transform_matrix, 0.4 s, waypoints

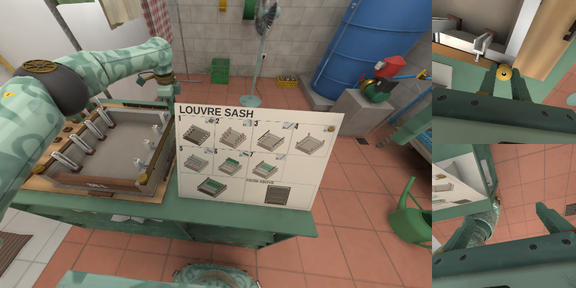R 401 -364 1058, -1 -1 -100, -1 -100 1, 110. L 686 233 870, 0 0 -100, 99 10 0, 26. Base. Head 5 50. Camera 199 7 1243, 64 6 -77, 9 -100 0
right matrix: 1.000 -0.007 -0.007 0.401 -0.007 -1.000 -0.007 -0.364 -0.007 0.007 -1.000 1.058; gripper: 0.110
left matrix: -0.102 0.995 -0.005 0.686 0.995 0.102 -0.003 0.233 -0.002 -0.005 -1.000 0.870; gripper: 0.026
base: 0.000 0.000 0.000
head: 0.094 0.871

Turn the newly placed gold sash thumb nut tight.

right matrix: 1.000 -0.007 -0.007 0.402 -0.007 -1.000 -0.007 -0.364 -0.007 0.007 -1.000 1.058
left matrix: 0.427 0.904 -0.005 0.685 0.904 -0.427 0.000 0.233 -0.002 -0.005 -1.000 0.870; gripper: 0.000
